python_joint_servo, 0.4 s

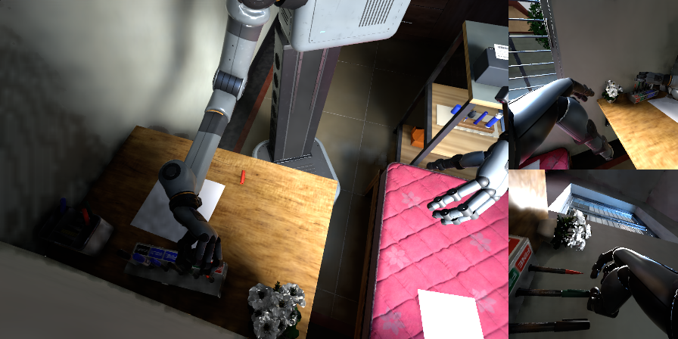R joints -9 13 26 86 -68 37 20, 560 -468 160, 86 -41 -30, 50 78 37, 6, tips 14 31 107, 25 63 109, 6 44 74, -13 40 66. L joints 60 74 -80 106 -34 21 151, 521 47 266, -21 -60 -77, -83 52 -19, 96, tips 17 13 122, 29 -106 123, 6 -107 125, -18 -107 121. Torso joints 683. Base. Camera 686 -356 754, -50 10 -86, 21 98 -1
right.servo_j([-0.149, 0.225, 0.451, 1.496, -1.192, 0.648, 0.347])
right.gripper.move(0.006)
right.move_thumb(0.014, 0.031, 0.107)
right.move_index(0.025, 0.063, 0.109)
right.move_middle(0.006, 0.044, 0.074)
right.move_ring(-0.013, 0.040, 0.066)
left.servo_j([1.050, 1.299, -1.395, 1.847, -0.587, 0.361, 2.638])
left.gripper.move(0.096)
left.move_thumb(0.017, 0.013, 0.122)
left.move_index(0.029, -0.106, 0.123)
left.move_middle(0.006, -0.107, 0.125)
left.move_ring(-0.018, -0.107, 0.121)
torso.move(0.683)
base.move(0.000, 0.000, 0.000)

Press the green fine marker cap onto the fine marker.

right.servo_j([-0.132, 0.217, 0.447, 1.430, -1.145, 0.661, 0.274])
right.gripper.move(0.008)
right.move_thumb(0.018, 0.028, 0.108)
right.move_ring(-0.013, 0.040, 0.067)
left.servo_j([1.062, 1.288, -1.404, 1.835, -0.591, 0.363, 2.647])
